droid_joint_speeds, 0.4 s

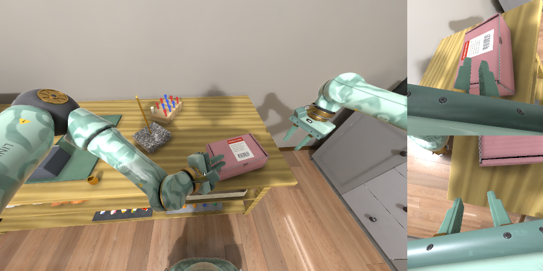R joints 93 61 -86 92 132 -104 -55, 500 -334 162, -8 21 -97, 88 47 3, 40. L joints 102 16 -130 128 6 -78 84, 427 -59 153, 65 -68 -33, -60 -20 -77, 14. Torso joints 292. Base. Head 0 46. Camera 165 0 549, 69 0 -72, 0 -100 0

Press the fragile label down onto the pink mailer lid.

[0.00, 0.01, 0.00, 0.00, 0.00, 0.00, -0.01, 0.64, 0.16, 0.42, 0.09, 0.43, 0.06, 0.05, -0.23, 0.46, -0.001, 0.000, 0.000, 0.000, 0.00, 0.00]
